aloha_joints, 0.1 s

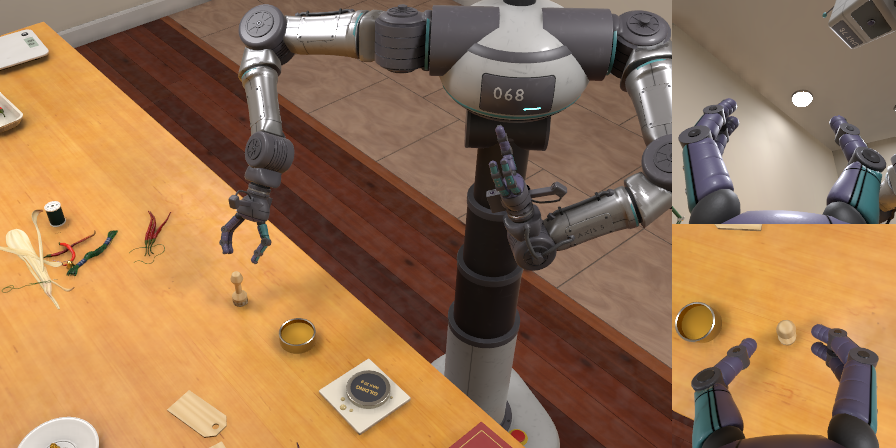R joints 100 108 48 118 29 36 -26, 263 -429 98, 60 -23 -77, -36 -93 0, 41, tips 0 -26 96, 8 25 97, -8 26 96. L joints 73 14 72 86 -112 93 103, 308 -33 359, -3 -35 94, -100 4 -1, 69, tips 0 41 96, 8 -40 97, -8 -40 97. Torso joints 484. Camera 1211 -114 994, -75 -12 -65, -13 99 -4
[1.280, 0.246, 1.254, 1.508, -1.947, 1.620, 1.792, 0.83, 0.000, 0.041, 0.096, 0.008, -0.040, 0.097, -0.008, -0.040, 0.097, 1.742, 1.886, 0.832, 2.056, 0.514, 0.631, -0.446, 0.49, 0.000, -0.026, 0.096, 0.008, 0.025, 0.097, -0.008, 0.026, 0.096, 0.484]

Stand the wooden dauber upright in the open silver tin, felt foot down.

[1.280, 0.246, 1.254, 1.508, -1.947, 1.620, 1.793, 0.84, 0.000, 0.041, 0.095, 0.008, -0.040, 0.097, -0.008, -0.040, 0.097, 1.752, 1.869, 0.810, 2.040, 0.500, 0.623, -0.425, 0.49, 0.000, -0.026, 0.096, 0.008, 0.025, 0.097, -0.008, 0.025, 0.096, 0.484]
